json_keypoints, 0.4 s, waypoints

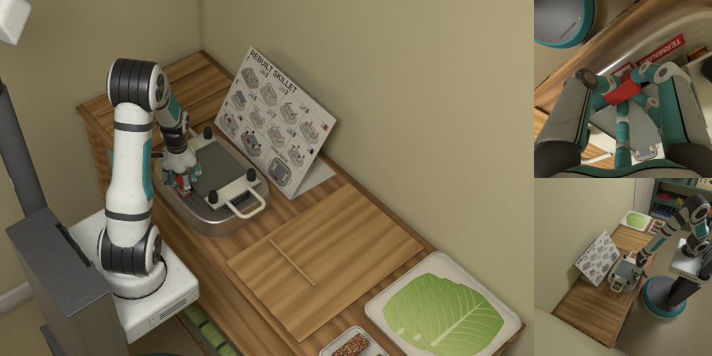R 382 295 106, 4 2 -100, 100 1 4, 23, tips 0 -19 146, 28 -10 146, 12 16 146, -12 16 146, -30 -10 146. Base. Camera -269 -794 1556, 44 49 -75, 77 -64 4
{"arm": {"points": [377.1, 293.4, 225.6, 360.6, 295.2, 104.9, 403.7, 295.8, 106.7], "thumb": [0.0, -18.9, 146.1], "index": [28.3, -9.8, 146.4], "middle": [12.1, 16.0, 146.5], "ring": [-11.7, 15.9, 146.4], "little": [-30.3, -10.5, 146.1]}, "base": [0.0, 0.0, 0.000]}

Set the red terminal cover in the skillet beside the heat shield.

{"arm": {"points": [377.7, 293.7, 226.1, 359.2, 295.4, 105.4, 404.7, 295.9, 107.0], "thumb": [0.0, -20.1, 146.1], "index": [29.4, -9.8, 146.5], "middle": [13.3, 17.5, 146.7], "ring": [-12.9, 16.5, 146.5], "little": [-31.4, -10.5, 146.2]}, "base": [0.0, -0.1, 0.000]}
